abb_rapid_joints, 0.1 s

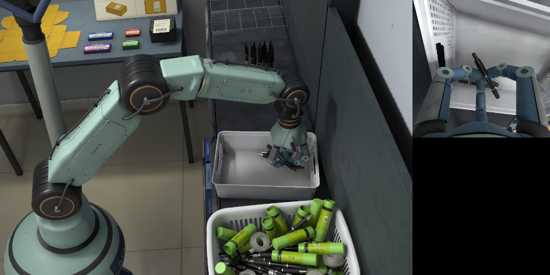R joints -13 32 74 -2 67 -142, 567 127 58, 1 -1 -100, -91 41 -1, 5, tips 0 -7 131, 14 10 132, -7 3 132. Torso joints 293. Base. Camera 434 -744 1012, -7 72 -69, 100 1 -8
MoveAbsJ [-12.9,32.4,73.6,-2.0,67.1,-142.4], vmax, fine, tool0;
g_MoveTo 5.3;
Set_thumb [0.0,-7.0,131.2];
Set_index [14.2,10.1,131.7];
Set_middle [-7.0,2.8,131.6];
Set_torso [292.5];
Set_base [0.0,0.0,0.0];

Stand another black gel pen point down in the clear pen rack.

MoveAbsJ [-12.9,31.0,69.6,-1.9,72.7,-142.6], vmax, fine, tool0;
g_MoveTo 0.0;
Set_thumb [0.0,-2.3,128.0];
Set_index [5.8,3.2,126.6];
Set_middle [0.6,0.0,125.7];
